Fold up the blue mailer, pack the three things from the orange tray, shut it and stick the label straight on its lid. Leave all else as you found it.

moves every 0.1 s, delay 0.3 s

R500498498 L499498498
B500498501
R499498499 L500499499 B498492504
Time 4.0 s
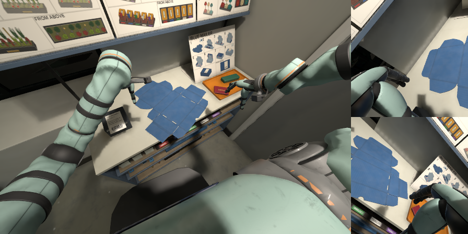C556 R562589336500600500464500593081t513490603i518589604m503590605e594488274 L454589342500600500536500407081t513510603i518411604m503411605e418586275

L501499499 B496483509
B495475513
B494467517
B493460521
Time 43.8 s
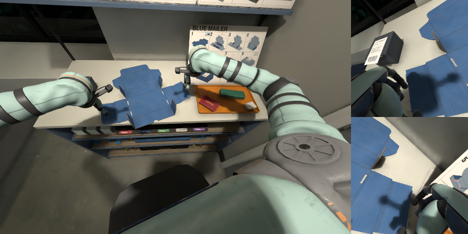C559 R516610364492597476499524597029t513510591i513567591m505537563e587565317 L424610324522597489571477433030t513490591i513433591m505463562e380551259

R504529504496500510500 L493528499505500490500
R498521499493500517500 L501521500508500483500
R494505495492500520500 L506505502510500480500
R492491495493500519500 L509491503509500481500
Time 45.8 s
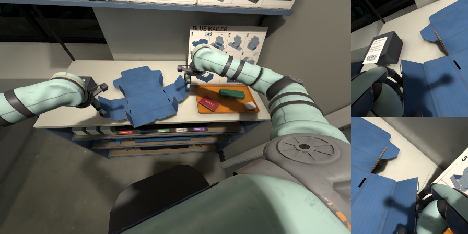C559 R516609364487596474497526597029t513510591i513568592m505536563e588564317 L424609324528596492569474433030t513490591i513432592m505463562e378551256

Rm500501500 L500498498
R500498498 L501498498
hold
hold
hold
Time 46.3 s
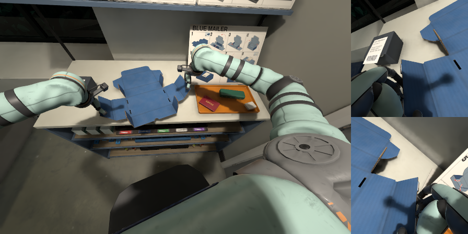C559 R516609364487596474497526597029t513510591i513568592m504536562e588564317 L424609324528596492569474433029t513490591i513432591m505464562e378551256

R499506501499500502500m501500500 L499507501501500498500m500499501
R498515504498500505500 L497515503502500496500
R498518505498500506500i500500499 L496518504503500495500
R499517505498500505500 L496518504503500494500
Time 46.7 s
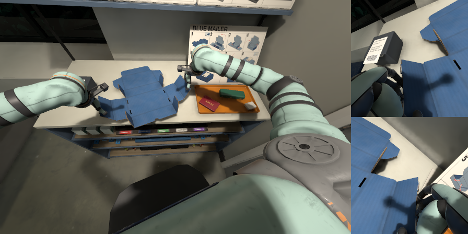C559 R516609364487596474497526597029t513510591i513568592m505537562e589564317 L424609324528596492569474433029t513490591i513432591m505464562e378551256

R501516503498500504500 L495516501502500496500
R505513503 L494512498m500500499
R508509503502500498500 L492509496500500502500
R510506503503500495500i500500501 L490507494498500505500
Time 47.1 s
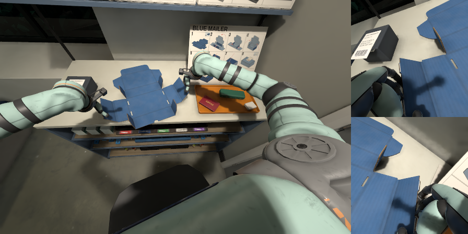C559 R515618367480593470495530595030t513510591i513568591m506537563e588569315 L422618326536593495567471432030t513490591i513432591m505463563e377557254

R512502504504500491500 L488502493496500509500
R512496504506500488500 L489495493495500512500i500499500
R507481499505500489500 L495481494495500511500
R502468493504500492500 L502469494496500508500
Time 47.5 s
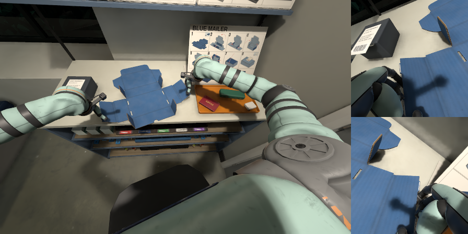C559 R519622369484595472497528596030t513510591i513568591m506537563e588571314 L418622325531595493568473432030t513490591i513432591m505463562e377559252

R498466490502500497500 L509467495499500503500
R494473489499500501500 L512473497501500499500
R495484493 L508484498500500498500
R498493498499500501500
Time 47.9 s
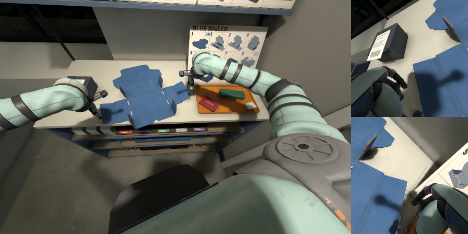C559 R522613368497598479500521598030t513510591i513568592m506537563e589566316 L417613322518598487572478434030t513490591i513432591m505463562e377553255

hold
R500499499
Li500500501
Lt500501503i500498505m500500504
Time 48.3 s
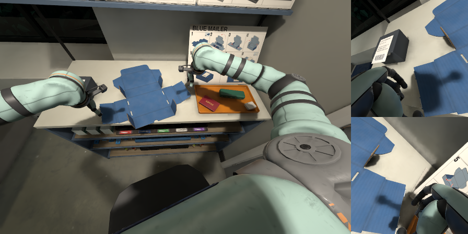C559 R520608366495597477500523597030t513510591i513568592m506537563e589562317 L419608322519597488571477434030t513490591i513432591m505463562e378549256

Lt501506509i501491511m499499517
Lt500513512i502484512m498482535
Lt500518509i503486508m498454538
Lt501514504i504490502m499454525
Lt501507501m500467508
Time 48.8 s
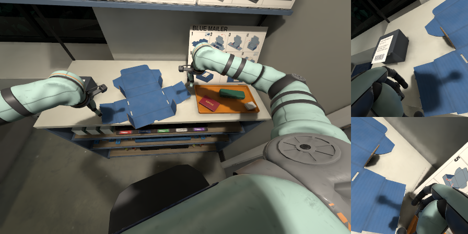C559 R520608366495597477500523597030t513510591i513568592m506537563e589562317 L420608322519597488571477434033t514492594i513428597m505464568e378549256

Lt499502500m500483500
Lt498502500i501499500
hold
hold
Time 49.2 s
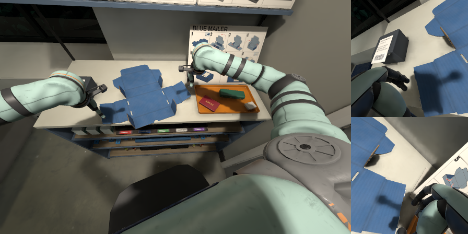C559 R520608366495597477500523597030t513510591i513568592m506537563e589562317 L420608322519597488571477434081t514509603i517412604m503419606e378549256

Rt501499502i500502503m499500502
Rt502494509i501508510m499503517
Rt500487513i502516513m498521536
Rt499482510i505517508m498541538
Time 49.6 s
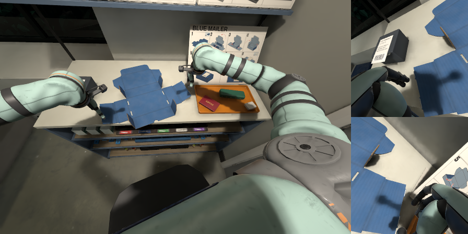C559 R520608366495597477500523597030t513510591i513568592m506537563e589562317 L420608322519597488571477434081t512511603i518411604m503411605e378549256

Rt499485504i504509503m499549525
Rt500492500i503503500m500531508
Rt500497499i501502500m500517500
hold
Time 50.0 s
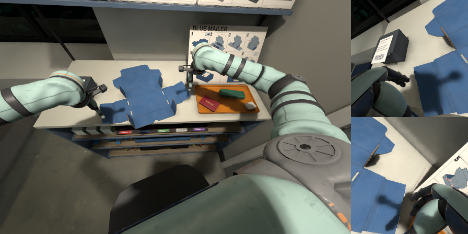C559 R520608366495597477500523597067t513495604i516586604m503563602e589562317 L420608322519597488571477434081t512511603i518411604m503411605e378549256

Rm500504500
Rt500499500
hold
hold
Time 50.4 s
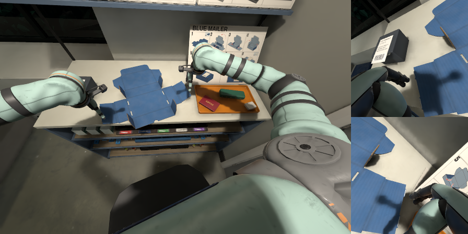C559 R520608366495597477500523597081t513490603i518589604m503589605e589562317 L420608322519597488571477434081t512511603i518411604m503411605e378549256

hold
R493498500502491501500t500506502i500498501m500498500 L499498500500499499500t500496501i500502501m500502500
R485497500503481502500i500495501m500495500 L499498502500498499500t500491501i500507501m500508500
R481496499503475502500t500505501 L498498502499498499500t500487501i500511501m500512500
R478494498504473502500t500503501i500499501m501500500 L498498502498497499500i500512500m500512500
R476492496505472503500t500508501i500496501m500499500 L497497502499497499500t501492501i500509500m500506500
